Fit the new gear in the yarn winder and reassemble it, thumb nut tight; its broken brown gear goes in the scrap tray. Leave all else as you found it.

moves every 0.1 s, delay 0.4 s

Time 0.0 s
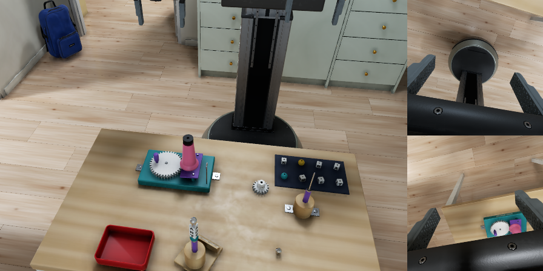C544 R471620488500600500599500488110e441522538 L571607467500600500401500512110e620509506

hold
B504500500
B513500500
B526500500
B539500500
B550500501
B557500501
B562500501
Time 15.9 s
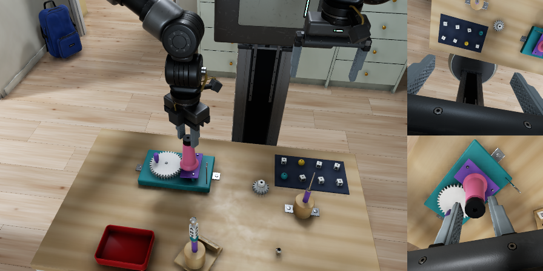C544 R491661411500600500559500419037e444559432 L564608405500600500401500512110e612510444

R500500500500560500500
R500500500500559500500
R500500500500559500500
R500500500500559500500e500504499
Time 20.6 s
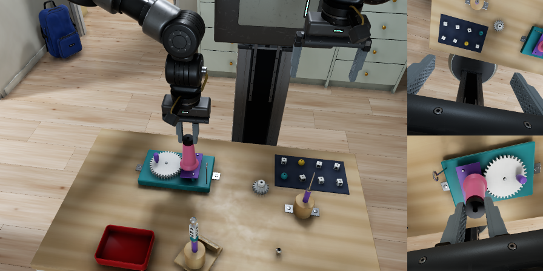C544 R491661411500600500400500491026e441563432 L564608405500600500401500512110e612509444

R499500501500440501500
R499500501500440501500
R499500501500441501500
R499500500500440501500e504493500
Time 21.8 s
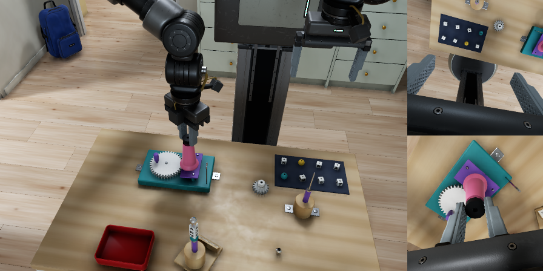C544 R491661411500600500583500444026e445557432 L564607405500600500401500512110e612509444

hold
hold
R501500500500510500500
R501500500500528500500
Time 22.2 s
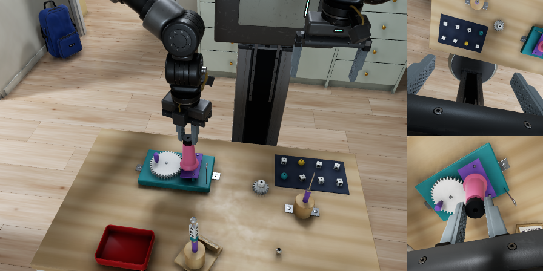C544 R491661411500600500592500460033e445557432 L564608405500600500401500512110e612509444

R500500500500545500500
R500500500499554500500e499503500
R500500500499558500500
R500500500500559500500
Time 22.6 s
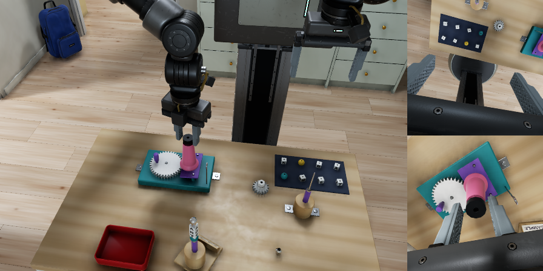C544 R491661411500600500584500446037e445557432 L564608405500600500401500512110e612509444

R500500500500560500500
R500500500500559500500e497503500
R501500500500559500500
R500499501500559500500
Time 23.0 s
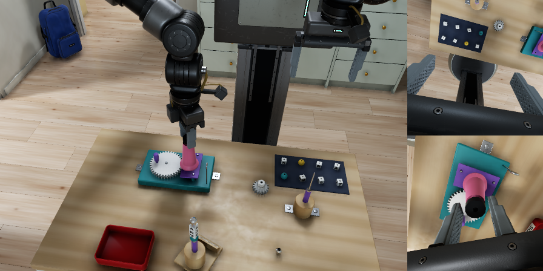C544 R491661411500600500521500402037e444559432 L564608405500600500401500512110e612510444

R500500501500559500500e497504500
R500500500500560500500
R500500500500560500500
R500500500500560500500
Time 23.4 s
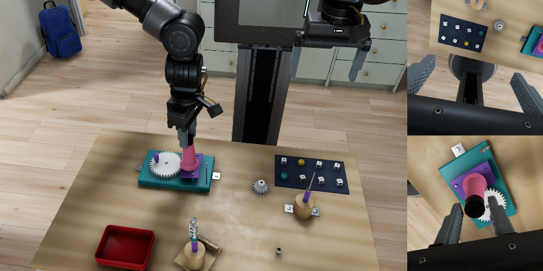C544 R491661411500600500442500418037e443561432 L564608405500600500401500512110e612510444

R500500500499559500500e498503500
R500500500500560500500
R500500500500559500500
R500500500500560500500e498504500
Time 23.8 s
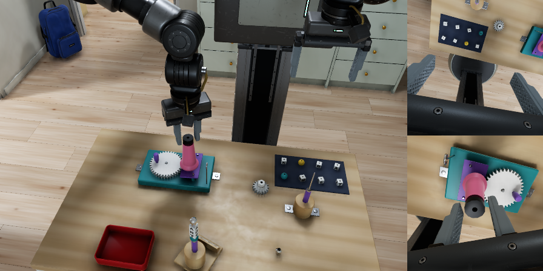C544 R491661411500600500401500487037e441563432 L564608405500600500401500512110e612509444

R500500500500559500500
R501499500500559500500
R501500500500559500500
R500500500500560500500e499503500
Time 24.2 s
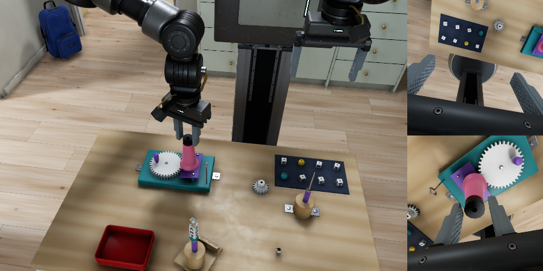C544 R491661411500600500424500565037e441565432 L564608405500600500401500512110e612509444

R500500500500560500500
R500499500500559500500
R500500501500556500500
R500500500500553500500e499502500
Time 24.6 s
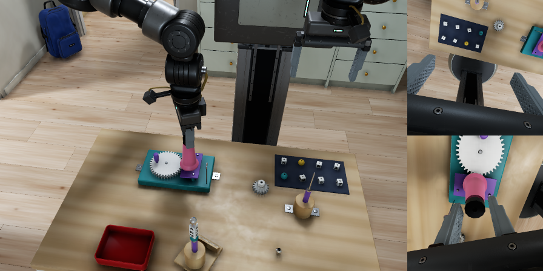C544 R491661411500600500497500600037e440567432 L564608405500600500401500512110e612510444

R500500500500539500500
R500500500500520500500
hold
hold
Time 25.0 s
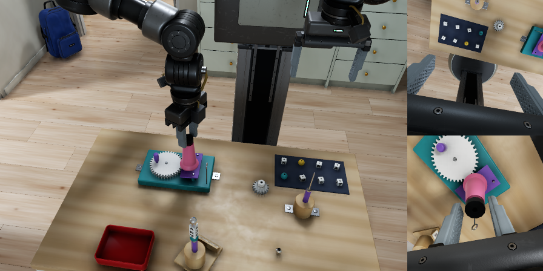C544 R491661411500600500569500572037e439569432 L564608405500600500401500512110e612510444

R500500500500499500486
hold
R500500500500500500500
hold
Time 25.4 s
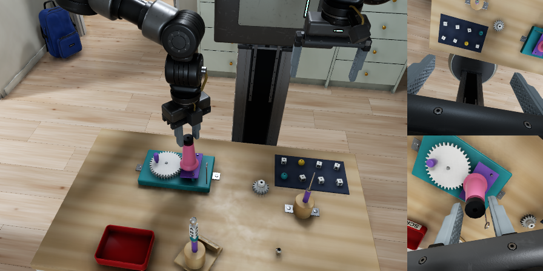C544 R491661411500600500581500559037e439569432 L564608405500600500401500512110e612510444

R500500500500497500500
R500500500500482500500
R500500500500464500495
R500500500500450500500e502495500
